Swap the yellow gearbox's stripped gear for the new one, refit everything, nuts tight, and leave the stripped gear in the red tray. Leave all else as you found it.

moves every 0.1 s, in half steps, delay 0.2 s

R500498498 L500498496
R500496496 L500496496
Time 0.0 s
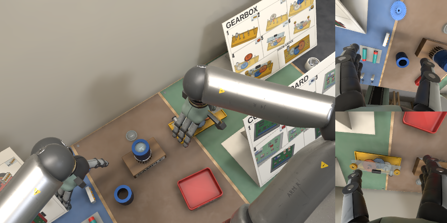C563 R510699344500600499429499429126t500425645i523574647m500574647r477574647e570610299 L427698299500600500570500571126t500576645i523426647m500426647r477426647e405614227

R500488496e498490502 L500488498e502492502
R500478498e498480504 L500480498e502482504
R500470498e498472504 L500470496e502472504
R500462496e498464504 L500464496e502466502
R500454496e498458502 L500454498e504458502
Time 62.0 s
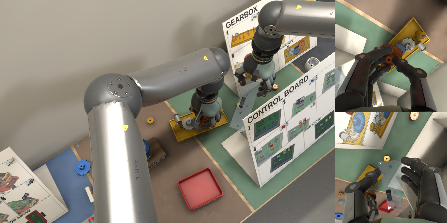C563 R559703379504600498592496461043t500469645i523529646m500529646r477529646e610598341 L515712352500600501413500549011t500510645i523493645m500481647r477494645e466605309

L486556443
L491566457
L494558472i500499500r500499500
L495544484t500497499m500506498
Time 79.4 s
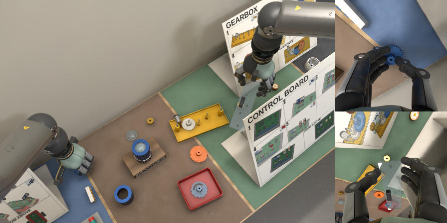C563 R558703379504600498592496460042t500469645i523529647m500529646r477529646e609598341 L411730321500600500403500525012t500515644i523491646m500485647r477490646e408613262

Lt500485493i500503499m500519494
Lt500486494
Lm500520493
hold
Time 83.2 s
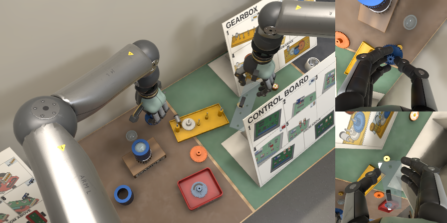C563 R559703379504600498592496461042t500469645i523529647m500529646r477529646e609597341 L474707357499600500417500555011t500514645i523495645m500485648r477494644e442605300

L592514505502512500500
L590514504500512500500
L580512504500510500500
L568510501500510500500
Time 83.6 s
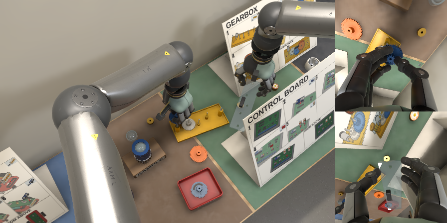C563 R558704379504600498592496461042t500469645i523529647m500529646r477529646e609598341 L494711359500600500422500563011t500514645i523495645m500485648r477494644e456607306

L548506501
L526504500502504500500
L510502497
hold
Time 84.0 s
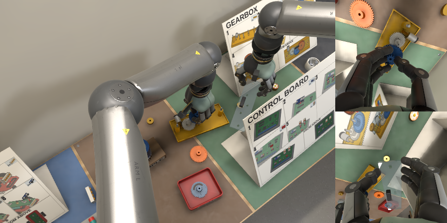C563 R559703380504600498592496460042t500469645i523529647m500529646r477529646e610598341 L512714361500600500428500569011t500514645i523495645m500485648r477494644e469610310

hold
hold
hold
hold
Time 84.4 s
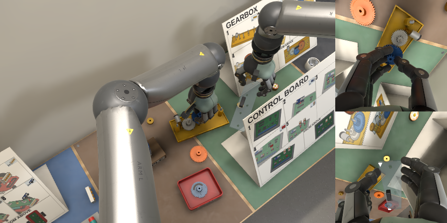C563 R559703379504600498592496461042t500469645i523529647m500529646r477529646e609598341 L513714361499600500428499570011t500514645i523495645m500485648r477494644e470611310

L496498498
L496498496
L496498496
hold
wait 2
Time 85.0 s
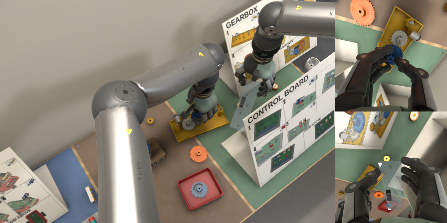C563 R559703379504600498592496461042t500469645i523529647m500529646r477529646e610598341 L513714361500600500428499570011t500514645i523495645m500485648r477494644e470611310

L500502496498500500500
L500508494498500498500
L501512492
L500512494
L500512496
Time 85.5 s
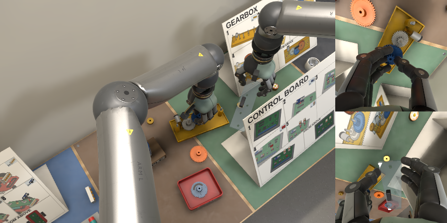C563 R559703379504600498592496460042t500469645i523529647m500529646r477529646e610598341 L513716360500600499428501570011t500514645i523495645m500485648r477494644e470611310

L500510498
L498508496
L498504496
L498502496
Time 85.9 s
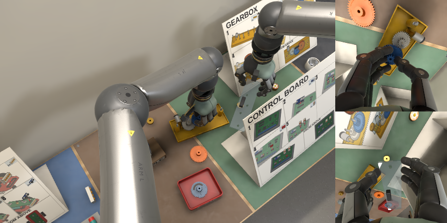C563 R559703379504600498592496460042t500469645i523529647m500529646r477529646e610598341 L513719360500600500428501570011t500514645i523495645m500485648r477494644e470613310

hold
hold
hold
L500504498
L500514498
